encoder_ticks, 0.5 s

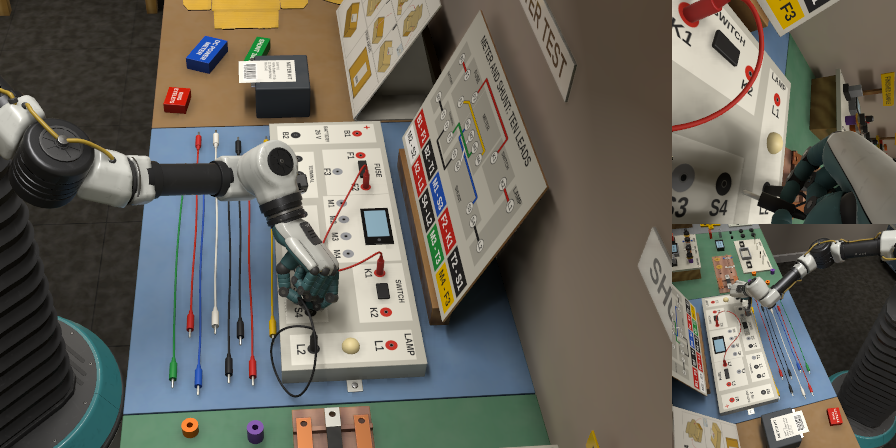R joints -13 64 70 20 -78 60, 196 -771 77, -54 -15 -83, 26 -97 0, 0, tips 18 35 106, 19 56 108, 7 45 63, -10 43 56, -22 42 51. Torso joints 462. Base. Camera -481 -1370 1131, 56 45 -69, 65 -76 3
1895,2777,2845,2270,1164,2725,0,18,35,106,19,56,108,7,45,63,-10,43,56,-22,42,51,462,0,0,2048

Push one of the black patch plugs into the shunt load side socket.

1915,2741,2809,2231,1189,2719,0,20,43,102,21,48,103,7,45,63,-10,43,56,-22,42,51,462,0,0,2048
